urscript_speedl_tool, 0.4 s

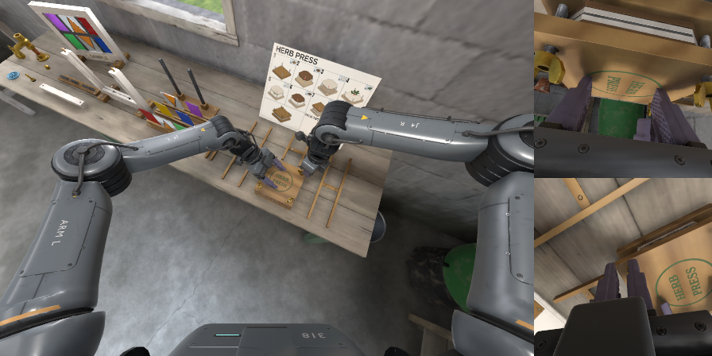R 159 628 273, 0 100 0, -68 0 -74, 14. L 41 649 258, 64 70 -30, 43 0 90, 70. Base. Head 0 69. Camera 728, 0 93 37, 100 0 0

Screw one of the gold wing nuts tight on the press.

speedl(in_tool([-0.039, 0.017, 0.023, 0.01, 0.00, -0.34]), a=5) # right
rq_move(217) # right
speedl(in_tool([0.000, 0.000, 0.000, 0.00, 0.00, 0.00]), a=5) # left
rq_move(66) # left
set_base([0.000, 0.000, 0.000])
set_head([0.00, 0.00])
